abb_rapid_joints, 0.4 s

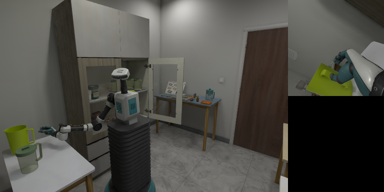R joints 30 17 78 105 55 -5, 647 -473 948, 91 -37 18, -37 -93 0, 40, tips 14 20 125, 24 75 125, 6 75 126, -10 40 66, -22 39 60. Torso joints 299. Base. Camera 848 1121 1558, -68 -70 -23, -72 70 -1
MoveAbsJ [29.9,16.6,77.9,105.2,54.9,-5.5], vmax, fine, tool0;
g_MoveTo 39.7;
Set_thumb [14.4,19.9,124.6];
Set_index [23.6,74.7,125.4];
Set_middle [6.0,74.5,125.6];
Set_ring [-10.0,40.3,66.1];
Set_little [-21.5,39.3,59.6];
Set_torso [299.0];
Set_base [0.0,0.0,0.0];

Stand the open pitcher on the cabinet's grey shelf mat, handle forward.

MoveAbsJ [43.0,13.9,56.4,95.3,51.0,4.8], vmax, fine, tool0;
g_MoveTo 39.6;
Set_thumb [14.5,19.6,124.7];
Set_index [23.4,74.1,126.0];
Set_middle [6.0,74.7,125.6];
Set_ring [-10.0,40.5,66.4];
Set_little [-21.3,39.3,59.7];
